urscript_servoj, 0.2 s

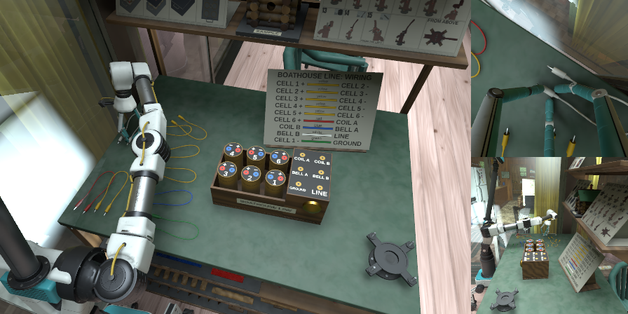R joints 115 -2 -96 29 -68 104 -145, 699 81 18, -23 10 -97, 97 -2 -23, 21, tips 0 -18 199, 15 8 199, -15 8 199. Torso joints 163. Base. Camera -80 -557 992, 60 14 -78, 19 -98 -3
servoj([2.0059, -0.0359, -1.6751, 0.5095, -1.1871, 1.8095, -2.5262])
rq_move(224)
set_thumb([0.000, -0.018, 0.199])
set_index([0.015, 0.008, 0.199])
set_middle([-0.015, 0.008, 0.199])
set_torso([0.163])
set_base([0.000, 0.000, 0.0000])

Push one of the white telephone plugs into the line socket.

servoj([1.9991, -0.0295, -1.6742, 0.5268, -1.1891, 1.7996, -2.5168])
rq_move(223)
set_thumb([0.000, -0.017, 0.200])
set_base([0.000, 0.000, 0.0001])
